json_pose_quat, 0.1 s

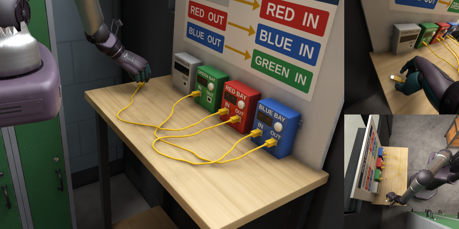R 480 416 916, 27 32 -91, 75 -66 0, 18, tips 15 24 124, 15 70 125, 6 43 74, -10 40 66, -21 40 59. Base. Camera 90 -689 1413, 38 79 -48, 91 -41 5
{"arm": {"position": [0.480, 0.416, 0.916], "rotation": [0.091, -0.889, -0.404, -0.195], "gripper": 0.018, "thumb": [0.015, 0.024, 0.124], "index": [0.015, 0.070, 0.125], "middle": [0.006, 0.043, 0.074], "ring": [-0.010, 0.040, 0.066], "little": [-0.021, 0.040, 0.059]}, "base": [0.000, 0.000, 0.000]}

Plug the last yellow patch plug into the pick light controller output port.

{"arm": {"position": [0.483, 0.416, 0.900], "rotation": [0.091, -0.889, -0.404, -0.196], "gripper": 0.012, "thumb": [0.015, 0.028, 0.124], "index": [0.015, 0.066, 0.125], "ring": [-0.010, 0.040, 0.065]}}
